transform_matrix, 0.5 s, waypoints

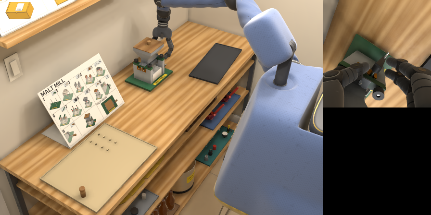R 888 -651 116, 1 9 -100, -88 -47 -5, 35, tips 0 -28 175, 15 30 178, -15 30 178. Base. Camera -147 1031 1297, 41 -67 -63, -85 -53 1
matrix: 0.470 -0.883 0.010 0.888 -0.880 -0.467 0.092 -0.651 -0.077 -0.052 -0.996 0.116; gripper: 0.035; thumb: 0.000 -0.028 0.175; index: 0.015 0.030 0.178; middle: -0.015 0.030 0.178
base: 0.000 0.000 0.000

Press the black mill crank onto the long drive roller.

matrix: 0.463 -0.886 0.009 0.885 -0.883 -0.460 0.092 -0.676 -0.078 -0.051 -0.996 0.169; gripper: 0.044; thumb: 0.000 -0.036 0.177; index: 0.015 0.030 0.179; middle: -0.015 0.029 0.178
base: 0.000 0.000 0.001
